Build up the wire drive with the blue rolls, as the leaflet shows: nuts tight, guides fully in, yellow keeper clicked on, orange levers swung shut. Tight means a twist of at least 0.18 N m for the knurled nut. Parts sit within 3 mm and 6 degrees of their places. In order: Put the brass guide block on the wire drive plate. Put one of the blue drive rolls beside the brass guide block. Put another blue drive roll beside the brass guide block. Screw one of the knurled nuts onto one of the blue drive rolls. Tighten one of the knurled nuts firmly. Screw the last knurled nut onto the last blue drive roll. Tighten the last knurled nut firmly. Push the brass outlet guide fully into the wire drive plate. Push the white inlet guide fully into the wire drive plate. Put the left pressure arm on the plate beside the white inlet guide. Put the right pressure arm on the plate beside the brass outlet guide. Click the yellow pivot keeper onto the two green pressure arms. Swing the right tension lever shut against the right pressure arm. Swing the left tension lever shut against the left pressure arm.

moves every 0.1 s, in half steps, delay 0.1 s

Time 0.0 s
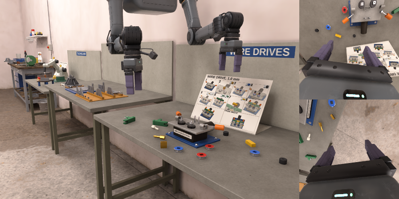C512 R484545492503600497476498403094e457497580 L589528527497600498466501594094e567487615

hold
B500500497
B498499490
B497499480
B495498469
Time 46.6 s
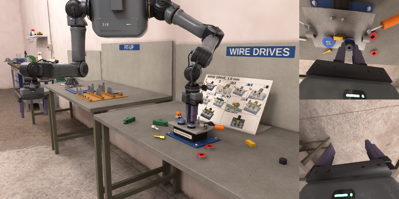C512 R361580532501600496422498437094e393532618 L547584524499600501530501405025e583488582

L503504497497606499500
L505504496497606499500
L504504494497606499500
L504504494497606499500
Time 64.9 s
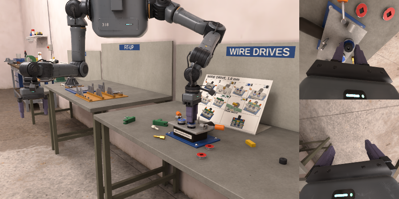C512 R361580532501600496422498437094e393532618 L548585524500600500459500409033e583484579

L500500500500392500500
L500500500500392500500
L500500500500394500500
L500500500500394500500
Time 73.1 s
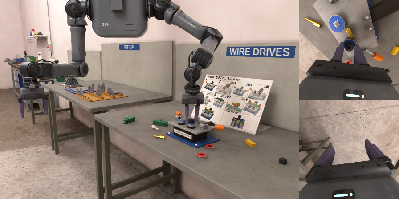C512 R361580532501600496422498437094e393532618 L547585524500600500600500496033e581492584

hold
hold
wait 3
L500500500500548500500
L500500500500598500500
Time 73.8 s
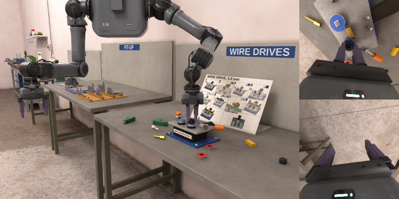C512 R361580532501600496422498437094e393532618 L547585524500600500600500491025e581491583

L501500502500614500500
L503500501500614500500
L504500498500614500500e508478488
L504500498500614500500
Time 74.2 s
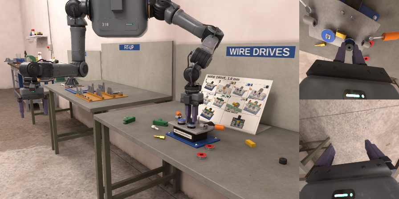C512 R361580532501600496422498437094e393532618 L547585524500600500558500418025e582487581

L506500498500614500500
L506500498499614498500
L507500495499614498500
L507500495497614499500
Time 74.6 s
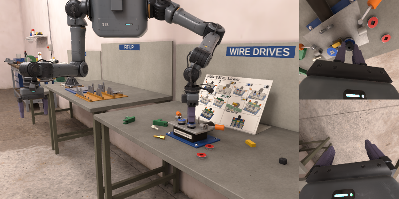C512 R361580532501600496422498437094e393532618 L547585524500600501474500403025e583484579

L506500493497614499500
L505500491497614499500
L505500491497614499500
L503500492497614499500
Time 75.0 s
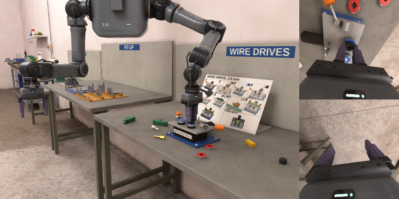C512 R361580532501600496422498437094e393532618 L547585525499600501409500458025e584481578

L501500493497614499500
L501500491497614499500
L501500491498614501500
L499500492498612501500e501480487
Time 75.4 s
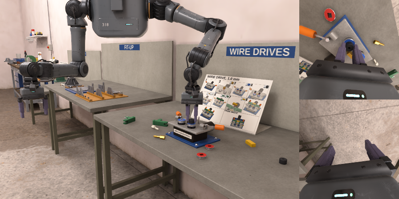C512 R361580532501600496422498437094e393532618 L548585525500600501410500543024e584479576

L500500494498600501500
L500500494497588499500
L500500496497582499500
L503500497500580500500
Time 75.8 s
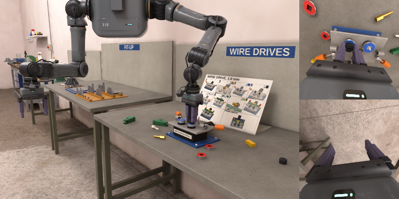C512 R361580532501600496422498437094e393532618 L547586524500600500461500592025e584476574

L505500496500578500500
L502498495500572500500
L502498495497548499500
hold
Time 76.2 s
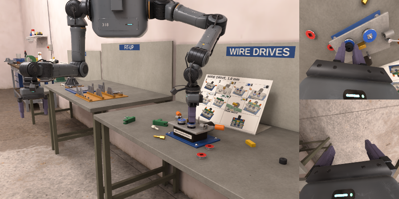C512 R361580532501600496422498437094e393532618 L548586524500600501514499599025e584474573

hold
hold
hold
L498498496500500500500
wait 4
L499500498500500500515
L499500498500500500514
hold
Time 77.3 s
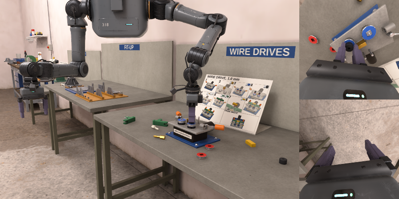C512 R361580532501600496422498437094e393532618 L548586524500600500518500598025e584474573

hold
hold
L501500502
hold
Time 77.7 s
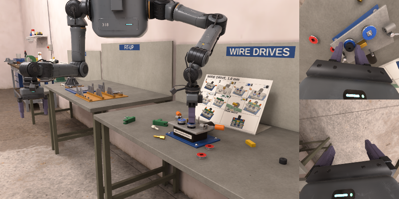C512 R361580532501600496422498437094e393532618 L548586524500600500518500598039e584474573

hold
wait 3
L500500500500474500500
L500500500500430500500
L501500502500400500500
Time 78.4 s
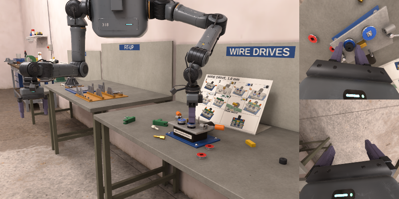C512 R361580532501600496422498437094e393532618 L548585524500600500502500600039e584475573

L499500503500390500500
L500500500500388500500
L500500500500414500500
L500500500500460500500
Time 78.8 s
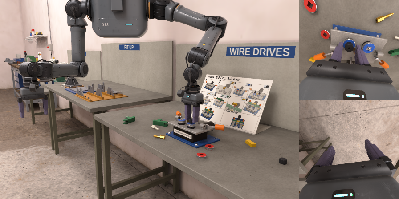C512 R361580532501600496422498437094e393532618 L548585524500600500429500570039e584478575

hold
hold
L498500501
hold
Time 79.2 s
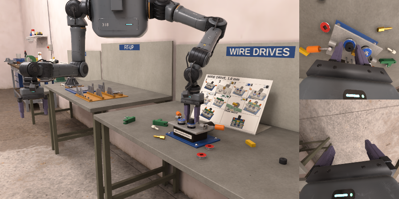C512 R361580532501600496422498437094e393532618 L548585524500600500422500563039e584478576

hold
hold
L500500500500500500461
hold
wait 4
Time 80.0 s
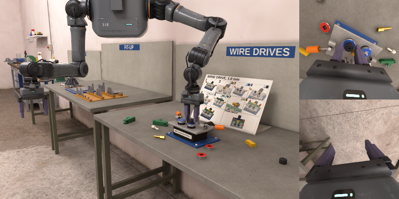C512 R361580532501600496422498437094e393532618 L548586524500600500423500563025e584478576

hold
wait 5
L500500500500506500500
L500500500500518500500
L500500500500526500500
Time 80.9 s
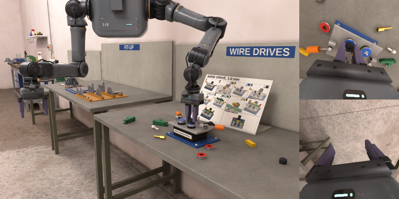C512 R361580532501600496422498437094e393532618 L548586524500600500425500566025e584478575

L500500500500524500500
L501500502500518500500
L501500502500512500500
L500500500500510500500
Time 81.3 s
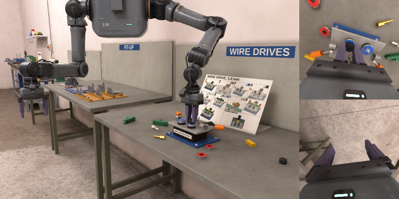C512 R361580532501600496422498437094e393532618 L548586524500600500436500577024e584477575

L500500500500510500500
L500500500500510500500
L500500500500510500500
L500500500500500500500
